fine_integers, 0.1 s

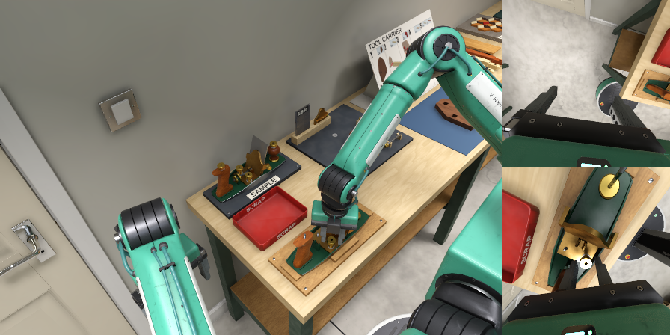R 409 115 63, 0 0 -100, -83 -55 0, 33. L 463 528 259, 0 0 -100, 0 -100 0, 110. Base. Camera 90 627 894, 56 -46 -69, -69 -72 -9
40866,11486,6256,-27661,14872,54,3314,46315,52796,25945,31404,13,-33,11000,0,0,0

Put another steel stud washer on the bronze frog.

40924,11494,7322,-27684,14860,46,3314,46309,52803,25944,31412,13,-19,11000,-12,10,4
